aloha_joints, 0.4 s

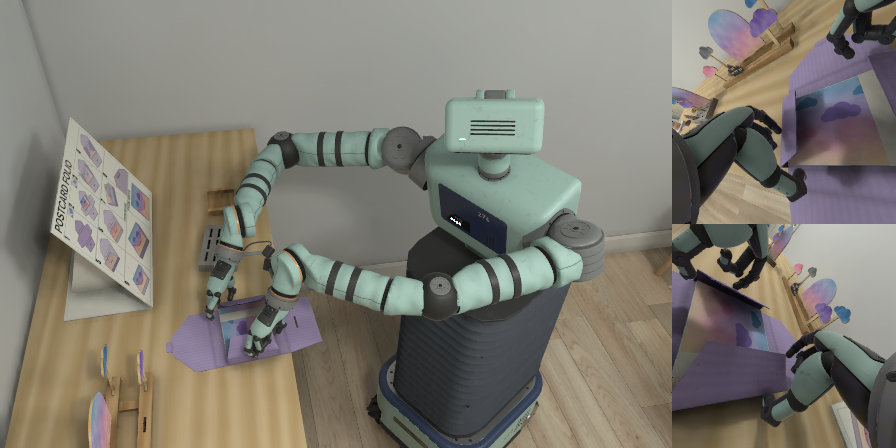R joints 64 72 -44 96 82 -56 35, 648 -278 824, 13 5 -99, 92 36 14, 40, tips 13 4 96, 13 75 97, 5 37 62. L joints 103 2 -62 44 78 -100 101, 631 -134 826, -14 -2 -99, -98 -13 14, 39, tips 13 -4 96, 12 -75 97, 5 -36 63. Torso joints 128. Base. Camera 1108 555 1911, -52 -54 -67, -73 68 3
[1.803, 0.030, -1.080, 0.774, 1.365, -1.742, 1.767, 0.48, 0.013, -0.004, 0.096, 0.012, -0.075, 0.097, 0.005, -0.036, 0.063, 1.116, 1.250, -0.776, 1.679, 1.434, -0.981, 0.613, 0.49, 0.013, 0.004, 0.096, 0.013, 0.075, 0.097, 0.005, 0.037, 0.062, 0.128, 0.000, 0.000, 0.000]

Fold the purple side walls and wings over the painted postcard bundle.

[1.817, 0.017, -1.074, 0.755, 1.372, -1.754, 1.772, 0.48, 0.013, -0.004, 0.096, 0.012, -0.074, 0.097, 0.005, -0.036, 0.063, 1.117, 1.222, -0.740, 1.606, 1.654, -0.928, 0.232, 0.69, 0.012, -0.007, 0.103, 0.012, 0.087, 0.104, 0.005, 0.037, 0.062, 0.128, 0.000, 0.000, 0.000]
